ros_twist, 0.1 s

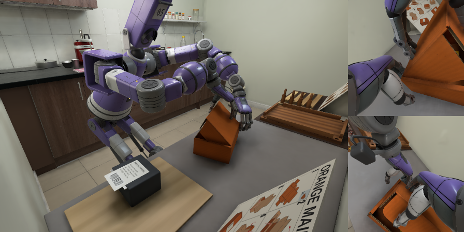R 565 17 894, -11 -2 -99, 98 18 -11, 84, tips 16 -3 125, 20 96 126, 4 96 125, -12 93 122. L 641 72 818, -3 -12 -99, -66 74 -7, 52, tips 15 -13 124, 21 -80 125, 4 -80 125, -13 -81 122. Base. Camera 728 -759 1238, -42 80 -43, 88 47 0

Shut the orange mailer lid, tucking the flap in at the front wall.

right_twist: {linear: {x: -0.013, y: 0.001, z: -0.032}, angular: {x: 0.07, y: -0.38, z: -0.02}}
right_gripper: {position: 0.069}
right_thumb: {thumb_x: 0.000, thumb_y: 0.000, thumb_z: 0.000}
right_index: {index_x: 0.000, index_y: 0.000, index_z: 0.000}
right_middle: {middle_x: 0.000, middle_y: 0.000, middle_z: 0.000}
right_ring: {ring_x: 0.000, ring_y: 0.000, ring_z: 0.000}
left_twist: {linear: {x: 0.000, y: 0.000, z: 0.000}, angular: {x: 0.00, y: 0.00, z: 0.00}}
left_gripper: {position: 0.052}
left_thumb: {thumb_x: 0.000, thumb_y: 0.000, thumb_z: 0.000}
left_index: {index_x: 0.000, index_y: 0.000, index_z: 0.000}
left_middle: {middle_x: 0.000, middle_y: 0.000, middle_z: 0.000}
left_ring: {ring_x: 0.000, ring_y: 0.000, ring_z: 0.000}
cmd_vel: {linear: {x: 0.000, y: 0.000}, angular: {z: 0.00}}
